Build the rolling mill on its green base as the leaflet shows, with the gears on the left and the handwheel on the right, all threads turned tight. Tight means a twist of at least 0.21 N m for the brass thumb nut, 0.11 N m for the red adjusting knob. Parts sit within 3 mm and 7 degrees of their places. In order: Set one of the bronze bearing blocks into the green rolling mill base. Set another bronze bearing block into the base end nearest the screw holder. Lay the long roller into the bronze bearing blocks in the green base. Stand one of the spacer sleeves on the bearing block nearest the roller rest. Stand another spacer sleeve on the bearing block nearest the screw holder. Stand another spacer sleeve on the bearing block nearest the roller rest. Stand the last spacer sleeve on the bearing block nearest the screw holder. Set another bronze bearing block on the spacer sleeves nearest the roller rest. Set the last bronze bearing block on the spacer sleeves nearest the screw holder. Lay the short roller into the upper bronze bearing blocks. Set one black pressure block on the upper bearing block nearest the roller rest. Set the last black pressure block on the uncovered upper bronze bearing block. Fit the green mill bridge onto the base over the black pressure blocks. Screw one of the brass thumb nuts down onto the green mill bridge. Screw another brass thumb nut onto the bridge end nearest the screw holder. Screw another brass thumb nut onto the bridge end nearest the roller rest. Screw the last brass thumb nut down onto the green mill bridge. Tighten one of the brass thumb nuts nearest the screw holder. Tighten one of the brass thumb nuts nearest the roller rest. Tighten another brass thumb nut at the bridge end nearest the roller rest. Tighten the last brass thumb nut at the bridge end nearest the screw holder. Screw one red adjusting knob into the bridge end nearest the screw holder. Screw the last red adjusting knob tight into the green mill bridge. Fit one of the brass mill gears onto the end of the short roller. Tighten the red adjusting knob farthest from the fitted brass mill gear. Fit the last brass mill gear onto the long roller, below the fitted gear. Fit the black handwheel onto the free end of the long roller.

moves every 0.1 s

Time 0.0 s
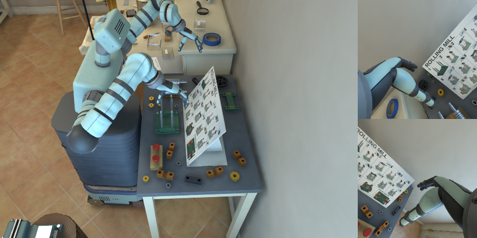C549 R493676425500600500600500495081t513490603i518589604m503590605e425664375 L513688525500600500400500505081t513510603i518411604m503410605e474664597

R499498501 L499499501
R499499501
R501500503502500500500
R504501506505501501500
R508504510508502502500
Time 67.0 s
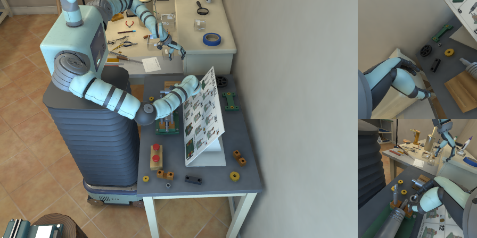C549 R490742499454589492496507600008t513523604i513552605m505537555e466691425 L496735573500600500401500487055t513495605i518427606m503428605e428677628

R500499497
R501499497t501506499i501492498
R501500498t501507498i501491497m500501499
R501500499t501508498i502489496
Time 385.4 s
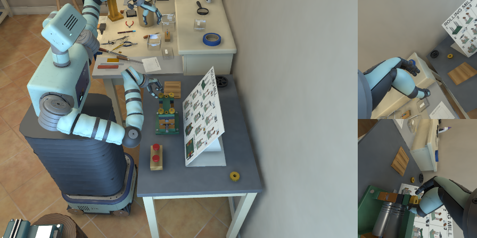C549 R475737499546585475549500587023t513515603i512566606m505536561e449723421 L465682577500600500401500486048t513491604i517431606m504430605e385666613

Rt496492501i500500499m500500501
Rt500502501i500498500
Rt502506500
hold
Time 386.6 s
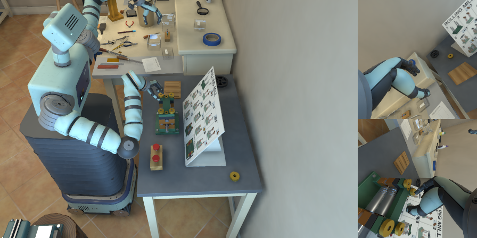C549 R477727484555583487523501597023t513515604i513564606m505536562e448719405 L465682578500600500401500486048t513491604i517431606m504430605e384666613

R502498452500477504500e476505446
R501501464500483503500e478507462
R500504475501488501500e481509474
R500506486501493500500
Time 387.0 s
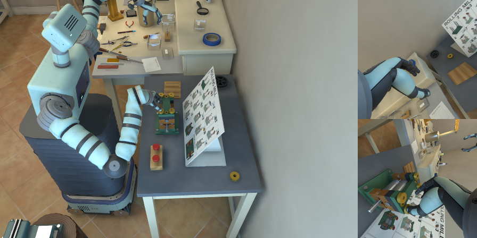C549 R478729471553584501499500600023t513515604i513564606m505536562e439722386 L465682578500600500401500486048t513491604i517431606m504430605e384666613

R500505494
R499502497
hold
R499499499
hold
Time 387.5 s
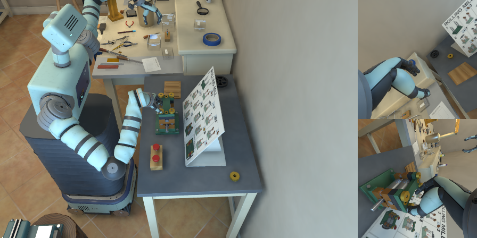C549 R478730470554584501499500600023t513515604i513564606m505536562e437724384 L465682578500600500401500486048t513491604i517431606m504430605e384666613

R499500500
R498508501
R497516501
R497514500
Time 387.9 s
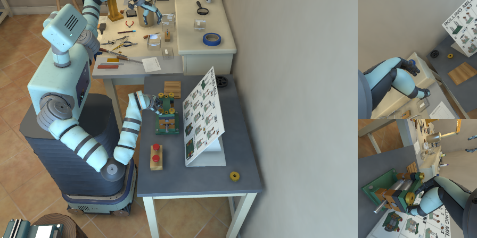C549 R478735470553585501499500600023t513515604i513564606m505536562e435727385 L465682578500600500401500486048t513491604i517431606m504430605e384666613

R497508499
R498503499
hold
hold
hold
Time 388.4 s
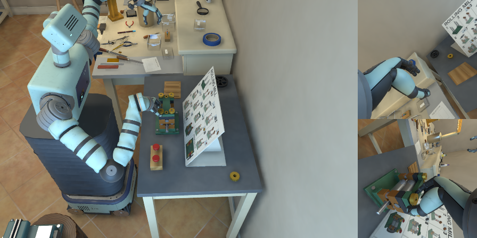C549 R477737470554584501499500600023t513515604i513564606m505536562e434729385 L465682578500600500401500486048t513491604i517431606m504430605e384666613

R500499498500486500500
R500499497500472500500e498497495
R500498496500469500500
R500498496500469500500
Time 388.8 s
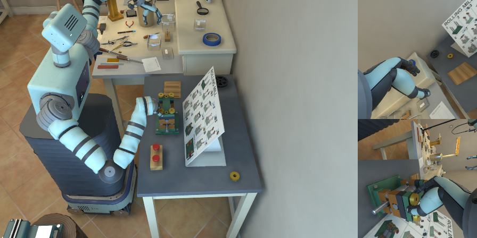C549 R478737470550585518466500594023t513515604i513564606m505536562e434727383 L465682577500600500401500486048t513491604i517431606m504430605e384666613

R500499497500468500500e508495507
R500498498500470500500
R500498499500482500500
R499498499500494500500
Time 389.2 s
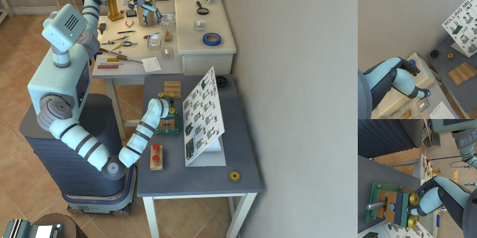C549 R478737470539585536432500573023t513515604i513564606m505536562e437725386 L465682578500600500401500486048t513491604i517431606m504430605e384666613

hold
hold
hold
hold
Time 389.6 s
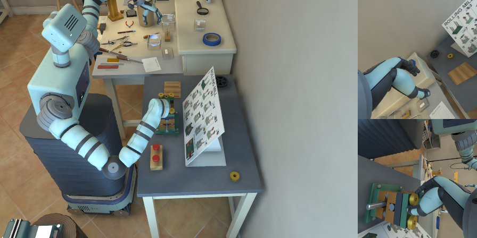C549 R478737470539585536431500573023t513515604i513564606m505536562e437724386 L465682578500600500401500486048t513491604i517431606m504430605e384666613

R498500501
hold
R498499501
hold
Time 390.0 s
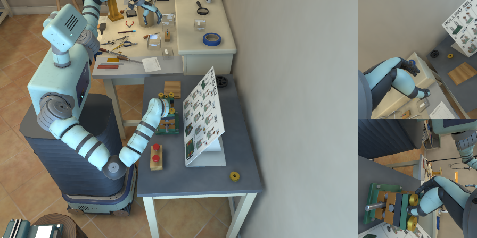C549 R477737471539585536432500573023t513515604i513564606m505536562e437725386 L465682578500600500401500486048t513491604i517431606m504430605e384666613

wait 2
Rt500504500i499494499
hold
Rt500504500i500495500
Rt500503500i500496500
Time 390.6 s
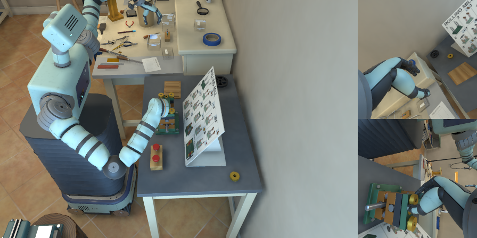C549 R477737471539585536432500573017t513518604i512559605m505536562e437725386 L465682578500600500401500486048t513491604i517431606m504430605e384666613

Rt500503500i500496500
Rt500503500i500495500
Rt500505499i501494499
Rt502520494i504480493m500500498
Rt504533486i506468484m500500497
Rt505536483i506466480
Rt504536483i505465480m500500497
hold
Rt505536482m500500497
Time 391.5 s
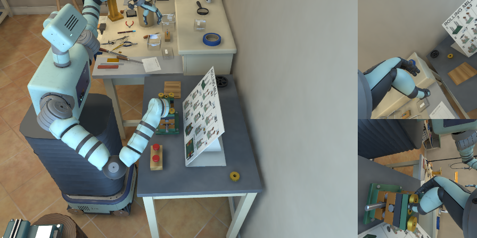C549 R477737471539585536432500573011t513522604i513554605m505536558e437725386 L465682578500600500401500486048t513491604i517431606m504430605e384666613

hold
hold
R498498499500508500500t505536482m500500498
R498498499500516500500
R498498499500518500500
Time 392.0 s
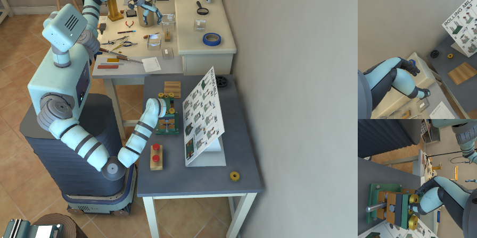C549 R477737471543585531441500581011t511522604i514555605m505537555e436725385 L465682578500600500401500486048t513491604i517431606m504430605e384666613

R498498499500518500500m500501498
R498498500500519499500
R499498500500518499500
R499497499500511500500t511537482i505466481
